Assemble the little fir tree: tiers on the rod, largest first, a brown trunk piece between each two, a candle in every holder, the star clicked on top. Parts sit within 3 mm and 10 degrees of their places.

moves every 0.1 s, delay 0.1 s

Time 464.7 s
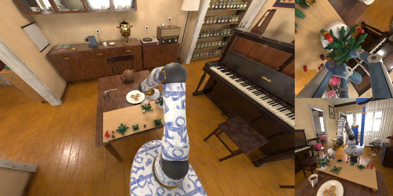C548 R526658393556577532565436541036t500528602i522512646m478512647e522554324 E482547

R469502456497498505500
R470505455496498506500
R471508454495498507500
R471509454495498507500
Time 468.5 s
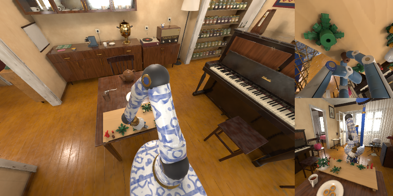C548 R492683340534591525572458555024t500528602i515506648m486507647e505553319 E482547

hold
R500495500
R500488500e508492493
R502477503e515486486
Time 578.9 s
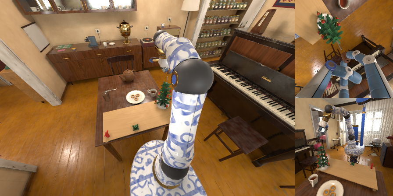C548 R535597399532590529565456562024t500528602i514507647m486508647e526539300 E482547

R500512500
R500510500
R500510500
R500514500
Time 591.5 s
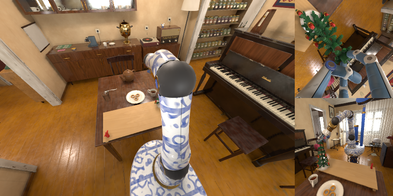C548 R535611399551576540564435541026t500528602i516507646m485507646e515539297 E482547

Ri510506500m492505499
Ri509505499m492505498
Ri505504500m494504500
Ri499501500m499501501
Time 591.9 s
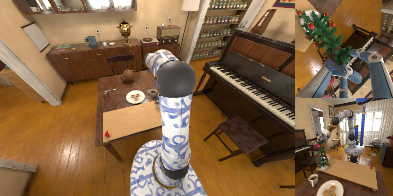C548 R535611399551576540564435541037t500528602i524512646m478512644e515539297 E482547

Ri497500501m501500502
Rm503499501
hold
hold
Ri499500500
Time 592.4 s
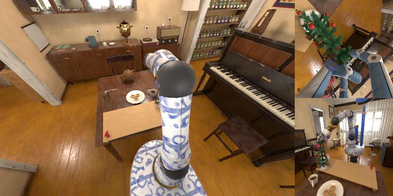C548 R535611399551576540564435541036t500528602i522512646m479512646e515539297 E482547

Rm500500501
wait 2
R496498497
R492496494
R483495488
R475495483499500501500
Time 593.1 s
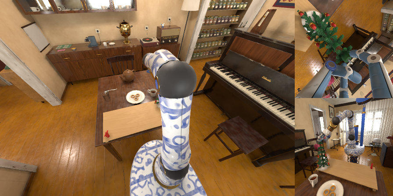C548 R534611398551576540564435541035t500528602i521512646m478512647e515539296 E482547

R467500477498499502500
R462508473497498503500
R460514471496498504500
R459517471495498505500
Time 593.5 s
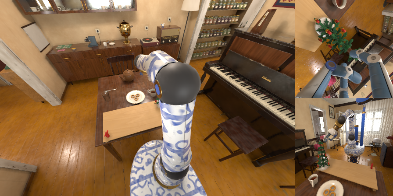C548 R520611389548578540565438543035t500528602i521512646m478512647e514537291 E482547

R460519472494497506500
R460521472493497507500
R461522472493497507500
R461523472493496507500
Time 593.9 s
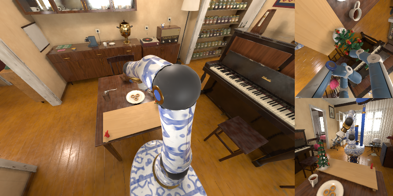C548 R502619377540584536568447550035t500528602i521512646m478512647e513536288 E482547

R461522473493496507500
R461522473493496507500
R461523473493496507500
R461523473493496507500
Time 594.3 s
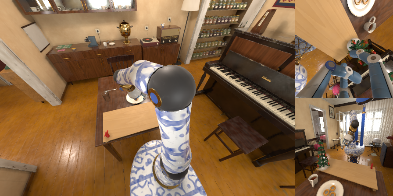C548 R485629365530591530569458559035t500528602i521512646m478512647e510537287 E482547

R461522473492496507500
R461522473492496507500
R461522473492496507500
R461523473492496507500
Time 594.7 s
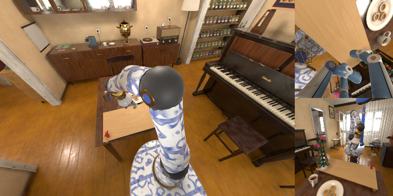C548 R468639353520596521569471566035t500528602i521512646m478512647e505538290 E482547

R461523473493496506500
R461522473493496506500e485508513
R461522473493496506500
R461523474493496506500
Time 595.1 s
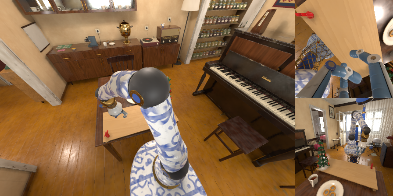C548 R451649341511599512567483573035t500528602i521512646m478512647e499541294 E482547

R460523474494497505500
R462522474494498505500
R467519477495498504500
R473516482497498503500
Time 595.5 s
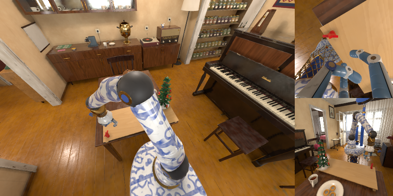C548 R434659329504600503564495577035t500528602i521512646m478512647e490547298 E482547

R481511488498498503500
R489506493
R496502497
R498501499
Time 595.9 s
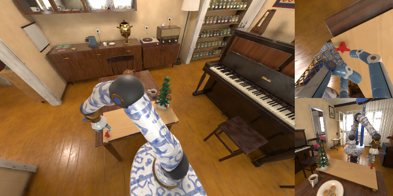C548 R425664324501600500562499578035t500528602i521512646m478512647e484551300 E482547

hold
hold
R501501500t500489520i495498500m505497499
R501503500t500455541i500501500m500500499
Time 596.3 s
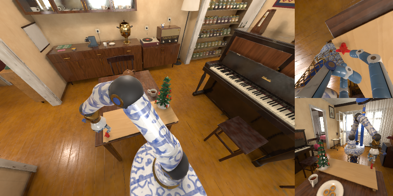C548 R425664323501600500562499578035t500528603i521512646m479512647e484551300 E482547

R500505500t500450538i506503500m494504500
R500505499t500456522i511506500m489507500
R501505499t500473507
R501506500
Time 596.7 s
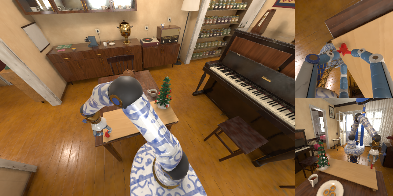C548 R425666323501600500562500578041t500475645i527515646m473516647e483552300 E482547

R500510500
R500515500
R501522500t500499500
R500527500
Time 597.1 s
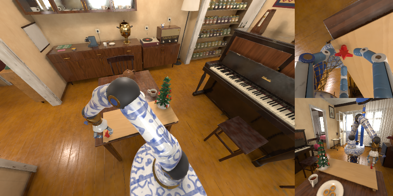C548 R425672323501600500562499578053t500466646i530517647m470518646e481553301 E482547

R500527500
R500522499
R501515500
R500510500
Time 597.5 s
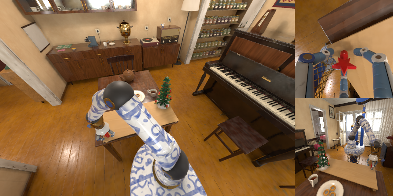C548 R425682323501600500562499578054t500465646i530517647m470518646e476559304 E482547

R500505500
hold
hold
Rt500503500i498499500m502499500
Rt500508500i493496500m507496500
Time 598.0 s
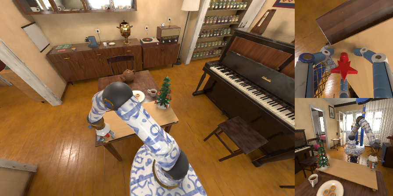C548 R425684323501600500562499578054t500465646i530517647m470518646e475560304 E482547

Rt500512500i490494500m510494500
Rt500512500i490494500m510494500
Rt500512500i490494500m510494500
Rt500503499i496498499m503498499
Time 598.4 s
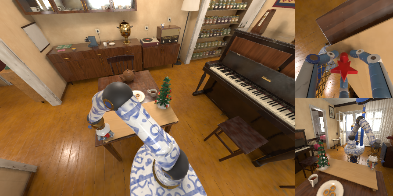C548 R425684323501600500562499578030t500478647i520512647m480512647e475560304 E482547

Rt500512495i484491492m515491492
Rt500503500i497498500m503498500
Rt500498501i502501501m498501501
Rt500509495i488493493m512493494
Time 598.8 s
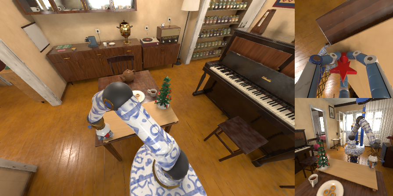C548 R425684323501600500562499578018t500483646i515509646m485509646e475560304 E482547

Rt500520488i474485481m526485482
Rt500527483i468481473m532482474
Rt500525484i470482475m530482475
Ri471482476
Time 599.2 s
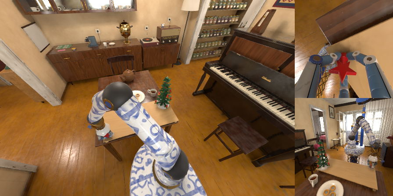C548 R425684323501600500562499578014t500484645i512508644m487508644e475560304 E482547

Rt500525484m529482476
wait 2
R500498500
R500491500e503492504
R500483500e502484504
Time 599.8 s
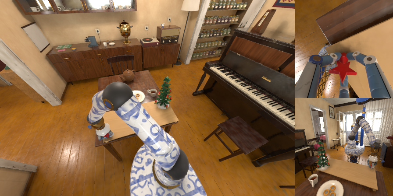C548 R425684323501600500562499578014t500485645i512508644m487508644e475560304 E482547

R501477500e501478501
R500473500e502476499
R500474500e502476499
R501477500i472481476e500478500
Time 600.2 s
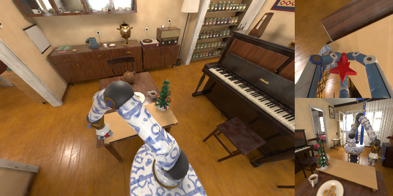C548 R425683323501600500562499578014t500485645i512508644m487508644e476559305 E482547

R500481500e499480501
R500487500e497484502
Re497492501
R500499500
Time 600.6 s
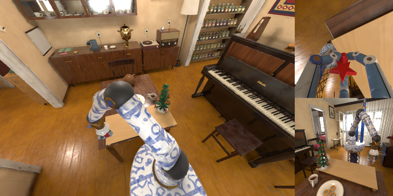C548 R425683323501600500562500578014t500485645i512508644m487508644e476560305 E482547

hold
hold
hold
R504497503499501500500
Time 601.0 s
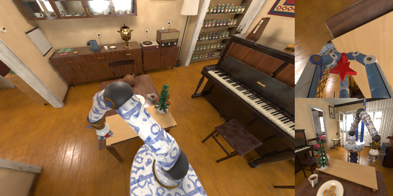C548 R425684323501600500562499578014t500485645i512508644m487508644e475560305 E482547

R509494506i472480477m528481476
R517489512500503500500
R525484517500505500500
R533479523500507500500
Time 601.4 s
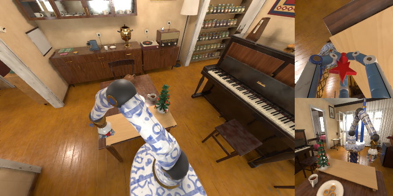C548 R429682326500600500564500577014t500485645i512507644m487508644e479558306 E482547

R538476526500509500500
R540475528500510500500
R540474528500510499500
R540474529500511499500
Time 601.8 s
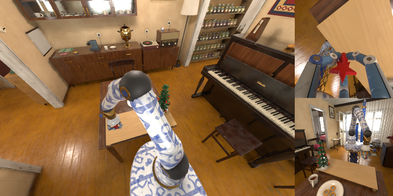C548 R444672336499600500573500568014t500484645i512507644m487508644e491550306 E482547

R540474529499512499500
R540475529499513499500
R540475529500513499500
R540474529500513499500
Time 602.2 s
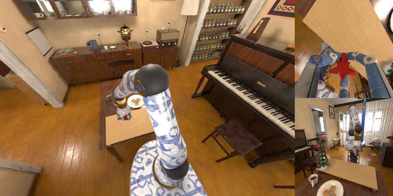C548 R461661348500600499584501554014t500484645i512507644m487508644e503544304 E482547

R540474528500513500500
R541475528500513500500t500526483i473480477m528481476
R540475529500513499500
R540475529500514499500
